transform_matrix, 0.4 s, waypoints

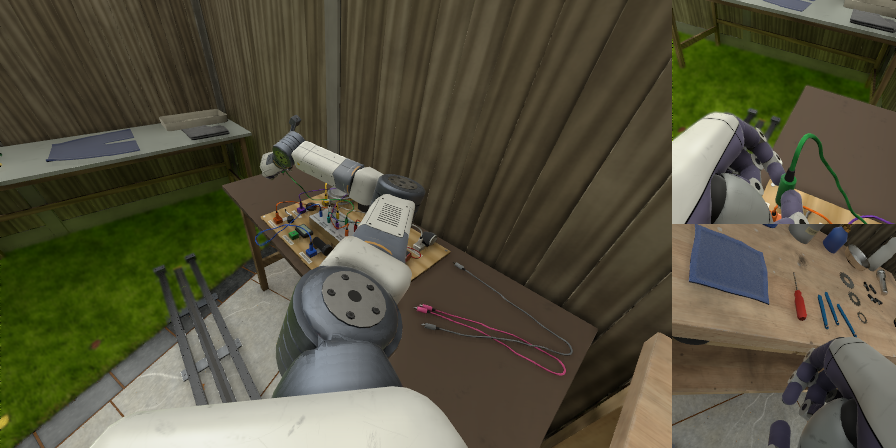R 392 -471 1064, 0 0 -100, 100 0 0, 6, tips 18 32 106, 18 62 108, 7 44 74, -10 40 66, -22 39 59. L -52 926 1054, 23 63 -74, 94 -33 0, 2, tips 22 -35 107, 19 -57 107, 7 -46 63, -10 -43 56, -22 -42 50. Base. Head 85 36. Camera 58 87 1430, 7 80 -59, 100 -9 0
right matrix: 0.001 1.000 -0.005 0.392 1.000 -0.001 -0.003 -0.471 -0.003 -0.005 -1.000 1.064; gripper: 0.006; thumb: 0.018 0.032 0.106; index: 0.018 0.062 0.108; middle: 0.007 0.044 0.074; ring: -0.010 0.040 0.066; little: -0.022 0.039 0.059
left matrix: 0.244 0.943 0.227 -0.052 0.699 -0.333 0.632 0.926 0.672 0.004 -0.741 1.054; gripper: 0.002; thumb: 0.022 -0.035 0.107; index: 0.019 -0.057 0.107; middle: 0.007 -0.046 0.063; ring: -0.010 -0.043 0.056; little: -0.022 -0.042 0.050
base: 0.000 0.000 0.000
head: 1.482 0.630

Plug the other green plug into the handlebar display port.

right matrix: 0.001 1.000 -0.004 0.392 1.000 -0.001 -0.003 -0.471 -0.003 -0.004 -1.000 1.064; gripper: 0.007; thumb: 0.018 0.031 0.106; index: 0.018 0.062 0.107
left matrix: 0.435 0.806 0.401 -0.053 0.598 -0.592 0.540 0.893 0.673 0.005 -0.740 0.982; gripper: 0.000; thumb: 0.021 -0.055 0.094; index: 0.022 -0.041 0.097; ring: -0.010 -0.043 0.055
